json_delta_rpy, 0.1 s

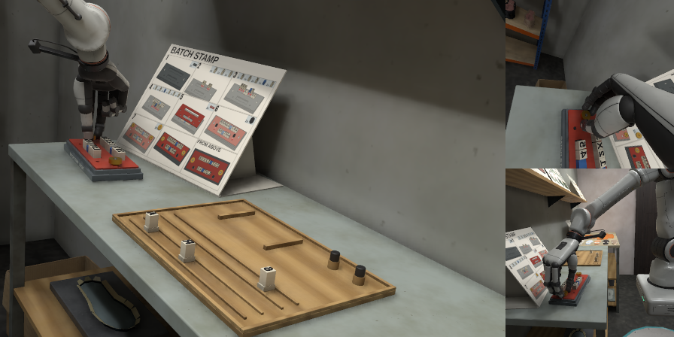R 513 262 52, 2 2 -100, 57 82 3, 20, tips 20 45 178, 35 87 178, 9 85 179, -14 57 94, -30 55 85. Base. Camera 15 -1037 388, 58 76 -27, 81 -58 12

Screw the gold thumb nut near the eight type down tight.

{"arm": {"grip": 0.02, "thumb": {"thumb_x": 2.0, "thumb_y": 13.2, "thumb_z": -3.9}, "index": {"index_x": -2.0, "index_y": -6.6, "index_z": -2.6}, "middle": {"middle_x": -1.2, "middle_y": -5.4, "middle_z": -2.6}, "ring": {"ring_x": 0.0, "ring_y": -0.2, "ring_z": -3.3}, "little": {"little_x": -0.3, "little_y": 1.1, "little_z": -3.0}}}
